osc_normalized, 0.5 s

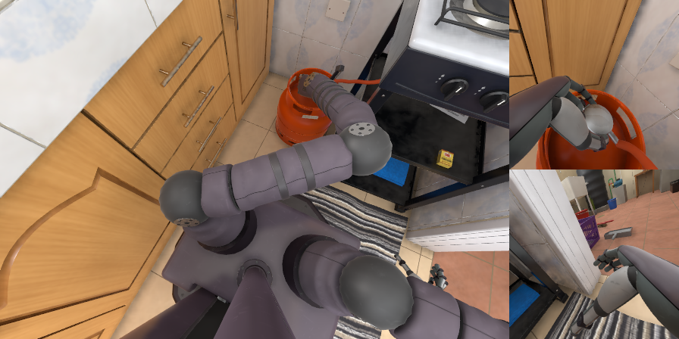R 252 -519 215, 83 12 -55, 18 -98 4, 114, tips 15 -24 137, 21 109 141, 4 109 141, -13 110 136, -28 111 118. L 744 91 348, 72 -11 -68, -10 -99 6, 39, tips 12 -5 140, 15 -80 141, 7 -38 65, -9 -36 58, -23 -35 52. Camera 22 22 1081, 32 16 -93, 44 -90 0

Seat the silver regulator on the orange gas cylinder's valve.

[0.000, 0.000, 0.000, 0.000, 0.000, 0.000, -1.00, 0.000, 0.000, 0.000, 0.000, 0.000, 0.000, 0.000, 0.000, 0.000, 0.000, 0.000, 0.000, 0.000, 0.000, 0.000, 0.001, 0.000, -0.014, 0.042, -0.001, -0.040, 0.57, 0.000, 0.000, 0.000, 0.000, 0.000, 0.000, 0.000, 0.000, 0.000, 0.000, 0.000, 0.000, 0.000, 0.000, 0.000]
